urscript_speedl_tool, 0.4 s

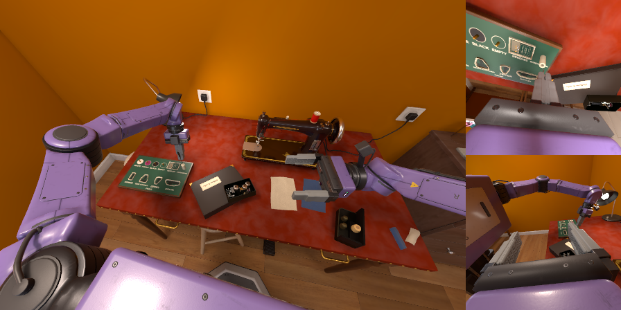R 155 362 225, -100 7 4, 4 -1 100, 94. L -235 592 475, 2 93 -37, 100 -2 1, 1. Base. Camera 694, 0 78 63, 100 0 0

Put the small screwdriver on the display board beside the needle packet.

speedl(in_tool([0.000, 0.000, 0.000, 0.00, 0.00, 0.00]), a=5) # right
rq_move(0) # right
speedl(in_tool([0.004, 0.000, 0.005, -0.01, -0.01, -0.01]), a=5) # left
rq_move(255) # left
set_base([0.000, 0.000, 0.000])
